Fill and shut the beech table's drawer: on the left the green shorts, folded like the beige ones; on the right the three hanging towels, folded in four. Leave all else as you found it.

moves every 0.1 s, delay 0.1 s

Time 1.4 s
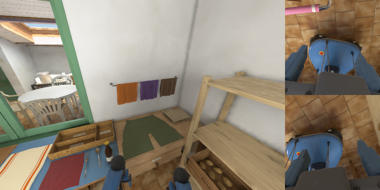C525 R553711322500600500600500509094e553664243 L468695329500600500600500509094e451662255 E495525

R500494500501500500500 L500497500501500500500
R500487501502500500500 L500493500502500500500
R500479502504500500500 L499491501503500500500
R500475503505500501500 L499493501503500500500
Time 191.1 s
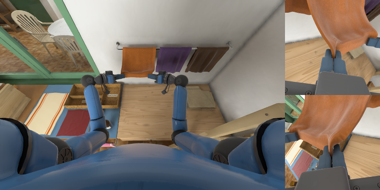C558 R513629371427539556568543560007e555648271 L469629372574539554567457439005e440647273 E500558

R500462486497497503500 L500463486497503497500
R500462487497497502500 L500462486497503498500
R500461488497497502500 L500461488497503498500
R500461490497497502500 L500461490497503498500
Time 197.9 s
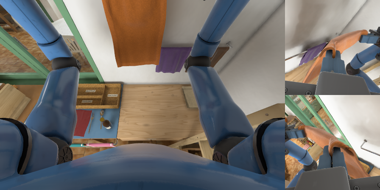C558 R513506364418525551557536574007e561572335 L469506364583525549555463425003e421571332 E500558

hold
hold
hold
hold
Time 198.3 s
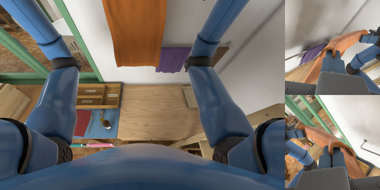C558 R513506364418525551557536574007e561572335 L469506364583525549555463425003e421571332 E500558

hold
hold
hold
hold
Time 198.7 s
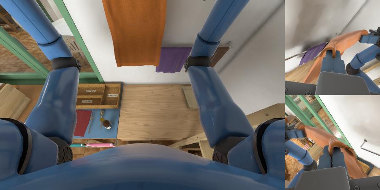C558 R513506364418525551557536574007e561572335 L469506364583525549555463425003e421571332 E500558

hold
hold
hold
hold
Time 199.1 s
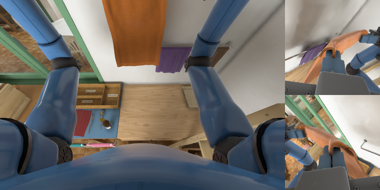C558 R513506364418525551557536574007e561572335 L469506364583525549555463425003e421571332 E500558

hold
hold
hold
hold
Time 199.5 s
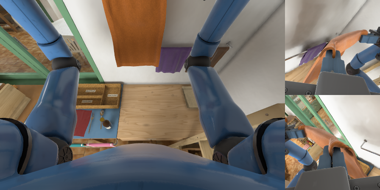C558 R513506364418525551557536574007e561572335 L469506364583525549555463425003e421571332 E500558

hold
hold
hold
hold
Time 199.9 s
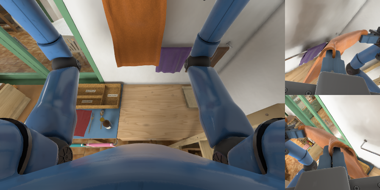C558 R513506364418525551557536574007e561572335 L469506364583525549555463425003e421571332 E500558

hold
hold
hold
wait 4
R501504498 L500504498
